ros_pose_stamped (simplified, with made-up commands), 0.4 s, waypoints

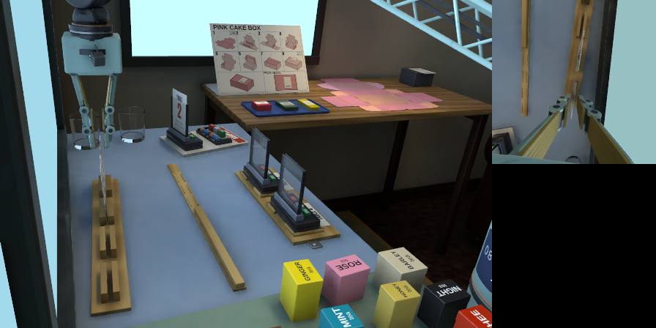R 1053 -229 1014, 0 0 -100, 97 26 0, 17. Base. Camera 771 754 1402, -7 -91 -41, -100 5 7
pose: {position: {x: 1.0535, y: -0.2290, z: 1.0144}, orientation: {x: 0.608, y: 0.794, z: 0.001, w: 0.000}}
gripper: {position: 0.0175}
base: {forward: 0.0000, left: 0.0000, turn_left: 0.000}

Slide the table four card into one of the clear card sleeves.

pose: {position: {x: 1.0537, y: -0.2290, z: 1.0057}, orientation: {x: 0.611, y: 0.791, z: 0.001, w: 0.000}}
base: {forward: -0.0001, left: -0.0001, turn_left: 0.000}
